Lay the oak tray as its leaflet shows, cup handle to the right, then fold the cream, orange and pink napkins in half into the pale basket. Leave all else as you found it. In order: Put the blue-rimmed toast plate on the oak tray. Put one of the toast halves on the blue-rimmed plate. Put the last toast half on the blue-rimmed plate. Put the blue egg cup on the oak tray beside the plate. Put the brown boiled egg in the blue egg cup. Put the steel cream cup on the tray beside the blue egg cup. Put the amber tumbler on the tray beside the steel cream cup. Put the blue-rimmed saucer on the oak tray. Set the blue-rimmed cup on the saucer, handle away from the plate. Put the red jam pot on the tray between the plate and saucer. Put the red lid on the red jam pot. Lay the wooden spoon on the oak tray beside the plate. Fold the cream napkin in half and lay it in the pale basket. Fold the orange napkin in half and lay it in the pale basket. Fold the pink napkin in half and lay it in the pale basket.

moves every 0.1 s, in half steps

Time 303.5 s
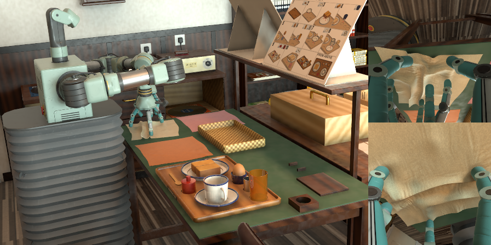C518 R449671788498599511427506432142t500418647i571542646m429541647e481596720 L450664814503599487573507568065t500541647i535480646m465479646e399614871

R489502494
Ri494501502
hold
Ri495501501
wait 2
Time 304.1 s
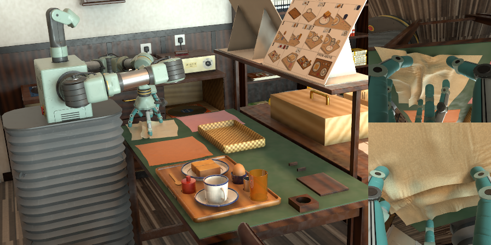C518 R448671787498599511427506432142t500418647i570542647m429541647e481596720 L450664814503599487573507568065t500541647i535480646m465479646e399614871

R496498499 L499498496
R496492499
R496484499 L497498494499500499500
R497476497i497500501 L499496493
R500470494i502499500 L499496493
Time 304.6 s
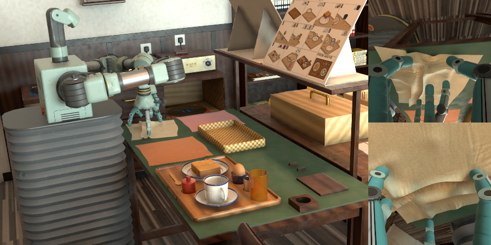C518 R448669787498599511426506433142t500418647i566543648m429541647e481595720 L450664813503599486573507568065t500541647i535480646m465479646e399615871

R500468492i504498499e500474492
R500474492e499480496
Ri503499499 L499498496
hold
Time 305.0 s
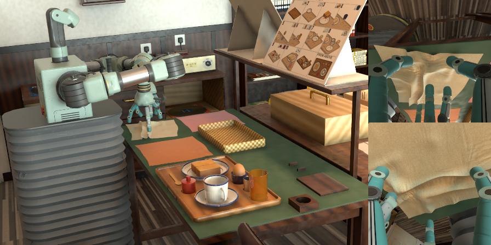C518 R448665787498599512426506433142t500418647i570541647m429541647e481592719 L450664813503599486573507568065t500541647i535480646m465479646e399615870

Ri501500500
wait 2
R500494494500504500500t500508500i492496500m507496500 L499496496497500500500
R501490490501510501500t500512500i489494500m510494500 L499496493
R503490486501518504500t500511500m510494500
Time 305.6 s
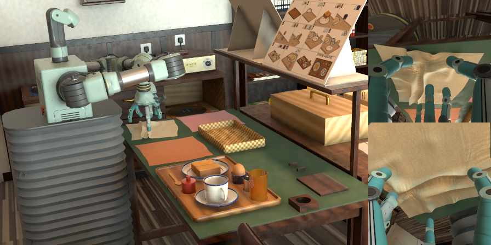C518 R448665786498599512425506434134t500425647i564537647m435538647e481591718 L450664813503599485573508568065t500541647i535480646m465479646e399615870

R503492486503522506500t500509499i491495499m509494499 L499498493
R501494484503524506500t500506500i491494500m510494500 L499498490499500499500
R501496484503526506500t500505500i490494500m510494500 L499498490
R503496483501526504500t500505500i490494500m511494500 L499498490496500499500
